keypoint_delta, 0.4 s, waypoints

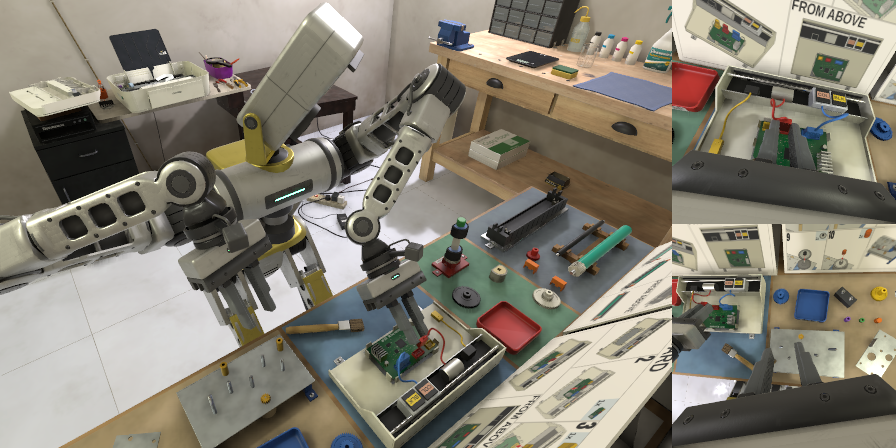R -107 464 385, 37 88 -29, -62 0 -79, 30. L 149 595 447, 46 64 -62, -81 2 -58, 15. Base. Camera 1503, 1 62 78, 100 -1 0

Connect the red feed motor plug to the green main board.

R500500500 L488524504528462488503464472 B500500500
